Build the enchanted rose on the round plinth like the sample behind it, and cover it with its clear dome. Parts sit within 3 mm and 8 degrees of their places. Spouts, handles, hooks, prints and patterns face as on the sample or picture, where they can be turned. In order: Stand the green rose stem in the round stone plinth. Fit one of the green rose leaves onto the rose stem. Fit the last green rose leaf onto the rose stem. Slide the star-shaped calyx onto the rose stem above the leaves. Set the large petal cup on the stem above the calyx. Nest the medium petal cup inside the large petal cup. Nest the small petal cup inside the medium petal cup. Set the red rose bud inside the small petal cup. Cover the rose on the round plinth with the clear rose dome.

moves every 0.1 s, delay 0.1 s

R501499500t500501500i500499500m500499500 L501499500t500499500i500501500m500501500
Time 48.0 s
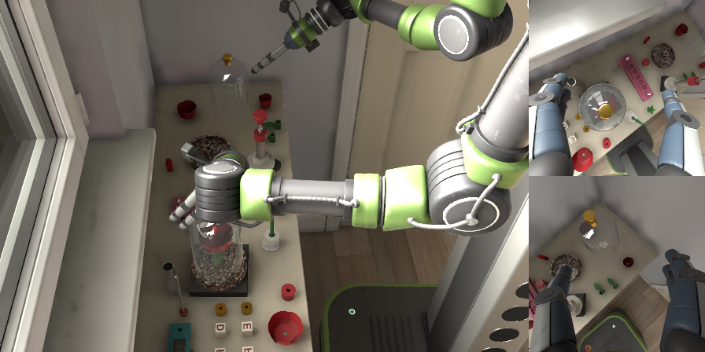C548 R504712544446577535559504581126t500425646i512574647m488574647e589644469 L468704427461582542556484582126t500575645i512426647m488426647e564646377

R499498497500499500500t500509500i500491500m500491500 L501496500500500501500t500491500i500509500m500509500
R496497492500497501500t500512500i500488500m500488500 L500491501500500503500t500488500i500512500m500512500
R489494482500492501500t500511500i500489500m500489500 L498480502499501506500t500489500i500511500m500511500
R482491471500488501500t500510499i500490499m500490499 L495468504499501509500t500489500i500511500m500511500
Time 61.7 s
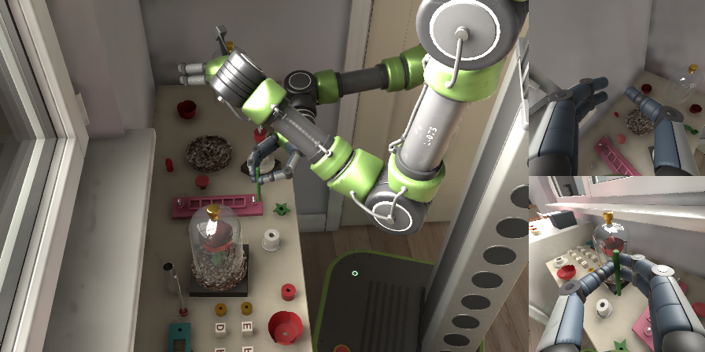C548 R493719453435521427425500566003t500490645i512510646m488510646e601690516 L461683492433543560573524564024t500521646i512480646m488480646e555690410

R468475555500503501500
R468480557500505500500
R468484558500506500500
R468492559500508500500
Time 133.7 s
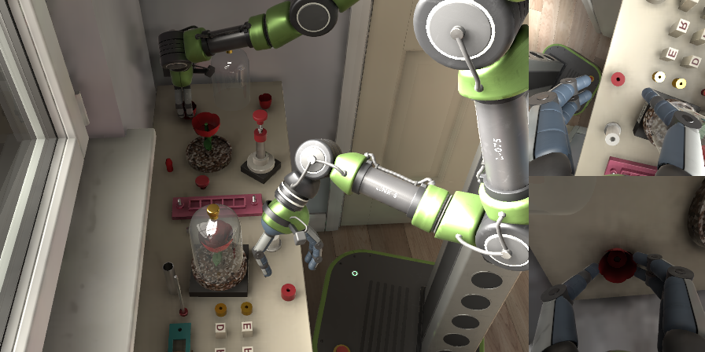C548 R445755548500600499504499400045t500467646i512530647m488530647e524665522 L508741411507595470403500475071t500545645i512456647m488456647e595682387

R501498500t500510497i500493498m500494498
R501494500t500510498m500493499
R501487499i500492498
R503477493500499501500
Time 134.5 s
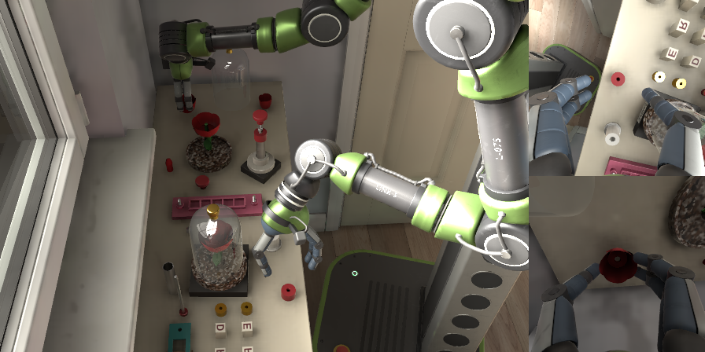C548 R446745544500600499506499400043t500470645i512530646m488530647e531671519 L508741411508595470403500475071t500545645i512456647m488456647e595682387

R510453458500491500500
R510455456499489500500
R512459455499488499500 L501499500
R513467456499488499500
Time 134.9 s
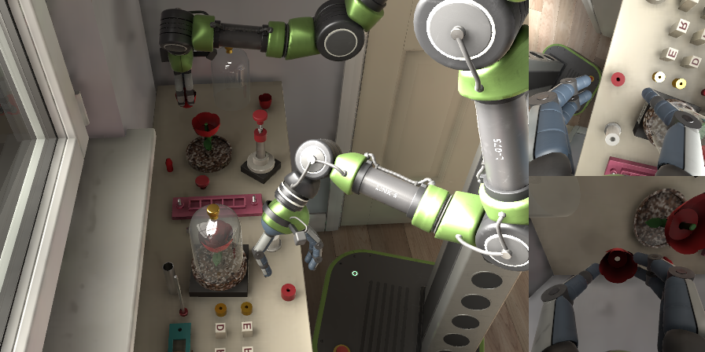C548 R448729530499600499515499401043t500470645i512530646m488530647e538676514 L508741410508595470403500475071t500545645i512456647m488456647e595682387

R514476459500489499500
R512487468500492500500
R510495478500495500500
R506499488
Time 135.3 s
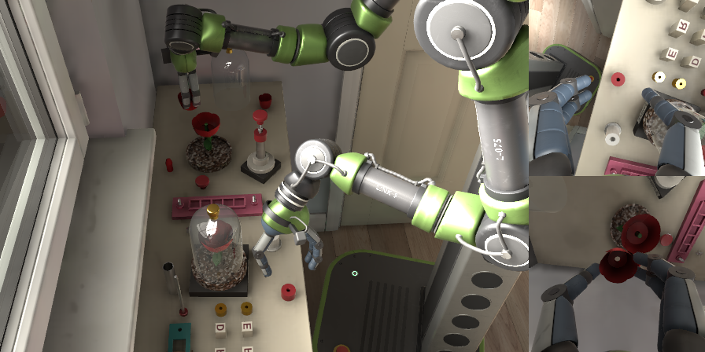C548 R453720516500600499528499404043t500470645i512530646m488530647e542678509 L508741410508595470403500475071t500545645i512456647m488456647e595682387

hold
hold
hold
hold
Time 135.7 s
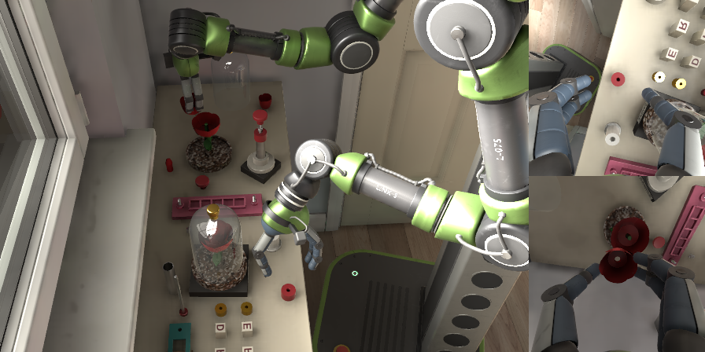C548 R454720513500600498530498405043t500470645i512530646m488530647e543679508 L508741410507595470403500475071t500545645i512456647m488456647e595682387

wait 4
R505501498
R510503495
R518507491
R522509489
R520512490
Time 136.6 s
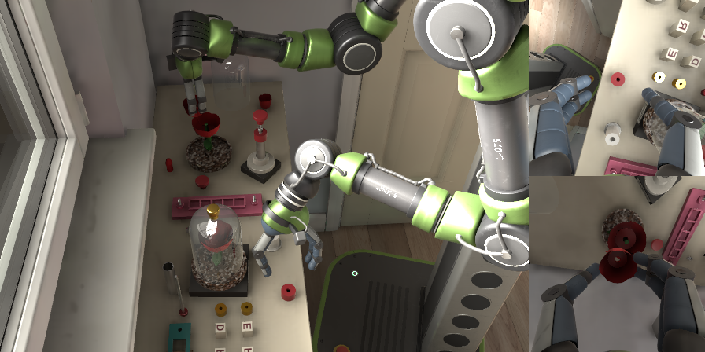C548 R456721511500600498530498405043t500470645i512530646m488530647e546680508 L508741410508595470403500475071t500545645i512456647m488456647e595682387

R514512493
R507511497
R503508499
R501507500
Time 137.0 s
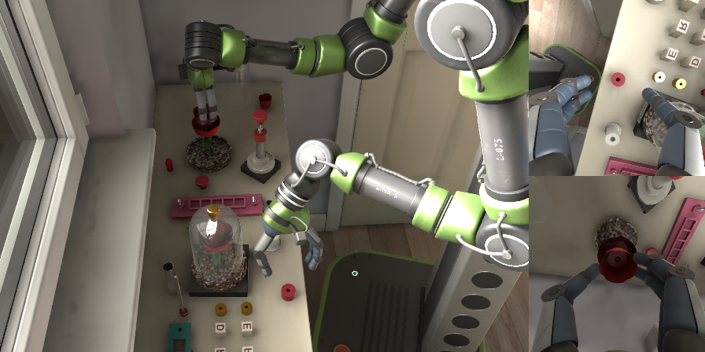C548 R461725509500600499530499405043t500470645i512530646m488530647e551682507 L508741410507595470403500475071t500545645i512456647m488456647e595682387

R501506500
R501507500
R501507501
R501506501
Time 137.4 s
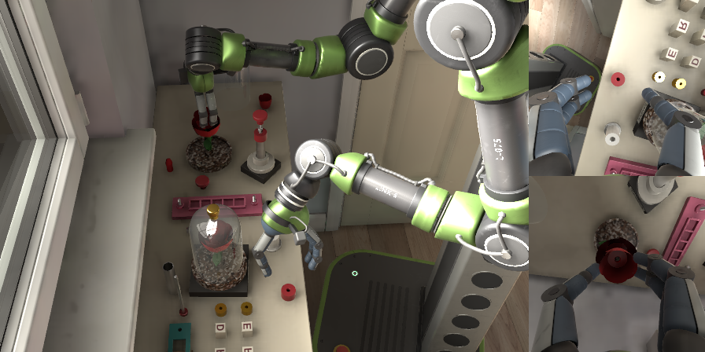C548 R461728509500600498530498405043t500470645i512530646m488530647e551682507 L508741410508595470403500475071t500545645i512456647m488456647e595682387

R501504501
hold
R501501500
hold
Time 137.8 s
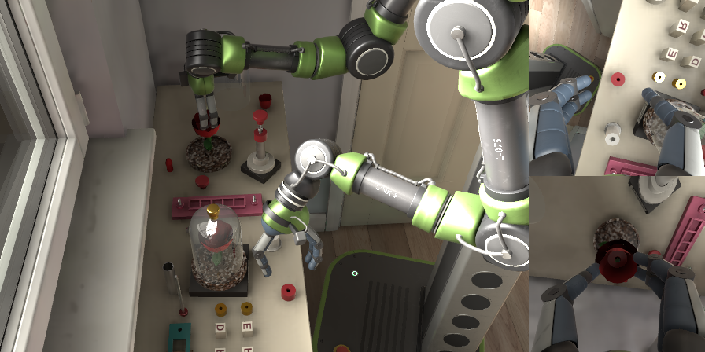C548 R461730509500600498530498405043t500470645i512530646m488530647e551682507 L508741410508595470403500475071t500545645i512456647m488456647e595682387

hold
Rt500508499m500492498
hold
Rt500504499i500496499m500496499
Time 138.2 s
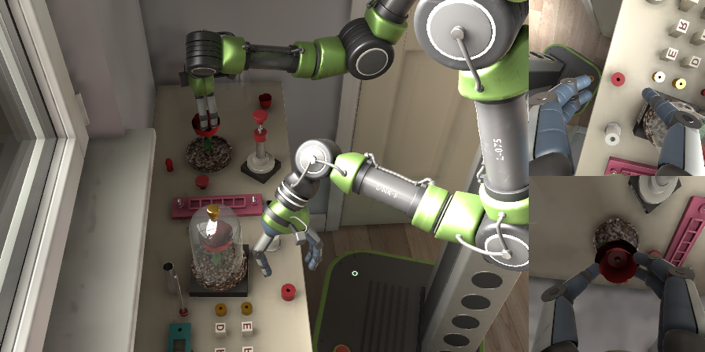C548 R461730509500600498530498405043t500469645i512530646m488530647e551682507 L508741410507595470403500475071t500545645i512456647m488456647e595682387

Rt500500499i500501500m500501500
Rt500499499i500502500m500502500
Rt500498500i500503500m500503500
Rt500497500i500504500m500504500
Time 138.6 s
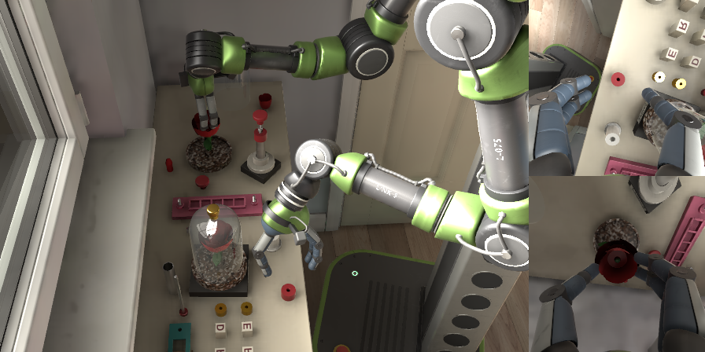C548 R461730509500600498530498405047t500468645i512532646m488531647e551682507 L508741410508595470403500475071t500545645i512456647m488456647e595682387

hold
Ri500502500
hold
R501496501t500499500
R501490501
